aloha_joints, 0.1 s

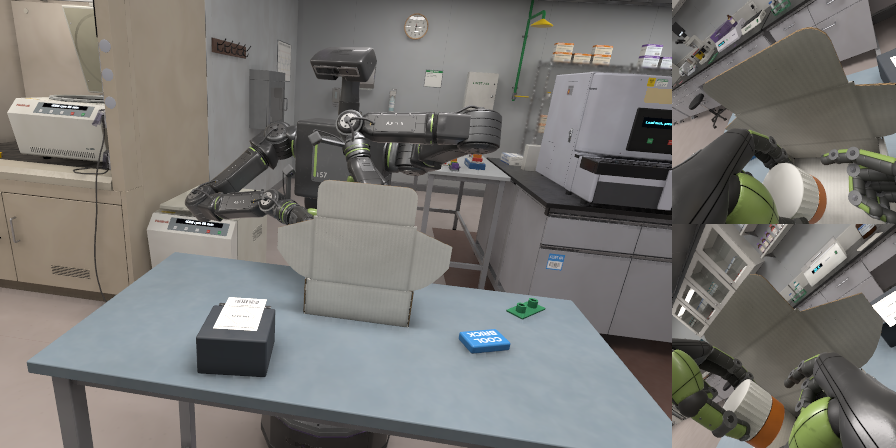R joints 48 30 -68 119 22 -25 119, 409 122 1019, -17 98 -14, 99 17 0, 51, tips 15 2 125, 15 92 125, 6 44 74, -10 40 66, -21 39 60. L joints 114 36 -96 126 82 -110 129, 401 158 1053, 1 0 -100, -72 -70 0, 51, tips 16 -11 125, 24 -77 125, 7 -77 125, -10 -43 56, -22 -42 51. Torso joints 397. Base. Camera 1303 384 1342, -91 -28 -31, -32 95 7
[1.995, 0.627, -1.672, 2.203, 1.438, -1.919, 2.245, 0.53, 0.016, -0.011, 0.125, 0.024, -0.077, 0.125, 0.007, -0.077, 0.125, -0.010, -0.043, 0.056, -0.022, -0.042, 0.051, 0.840, 0.529, -1.185, 2.069, 0.385, -0.443, 2.083, 0.53, 0.015, 0.002, 0.125, 0.015, 0.092, 0.125, 0.006, 0.044, 0.074, -0.010, 0.040, 0.066, -0.021, 0.039, 0.060, 0.397, 0.000, 0.000, 0.000]

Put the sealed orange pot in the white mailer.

[1.996, 0.626, -1.671, 2.202, 1.439, -1.920, 2.245, 0.37, 0.016, -0.027, 0.123, 0.023, -0.070, 0.124, 0.006, -0.069, 0.124, -0.010, -0.043, 0.056, -0.021, -0.042, 0.051, 0.808, 0.444, -1.175, 2.051, 0.337, -0.498, 2.077, 0.50, 0.015, 0.004, 0.125, 0.015, 0.087, 0.125, 0.006, 0.044, 0.074, -0.010, 0.040, 0.066, -0.020, 0.039, 0.060, 0.397, 0.000, 0.000, 0.000]
